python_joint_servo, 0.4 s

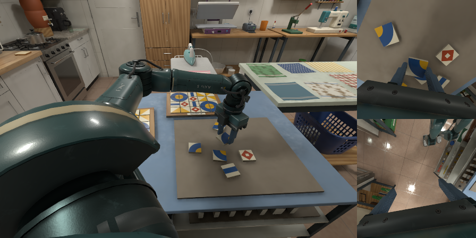R joints 13 115 13 116 -55 101 -150, 300 -375 1241, 0 0 -100, 0 100 0, 110. L joints 81 59 -89 92 -95 84 28, 485 338 974, -1 1 -100, -9 -100 -1, 48. Torso joints 467. Base. Head 55 38. Camera 79 71 1408, 45 65 -61, 82 -57 0
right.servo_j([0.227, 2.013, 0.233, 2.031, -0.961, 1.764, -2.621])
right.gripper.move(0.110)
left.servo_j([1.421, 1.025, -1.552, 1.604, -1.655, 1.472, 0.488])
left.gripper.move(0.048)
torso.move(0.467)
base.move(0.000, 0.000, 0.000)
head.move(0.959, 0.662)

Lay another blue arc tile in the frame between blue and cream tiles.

left.servo_j([1.386, 1.312, -1.541, 1.747, -1.640, 1.449, 0.248])
left.gripper.move(0.039)
head.move(0.958, 0.662)
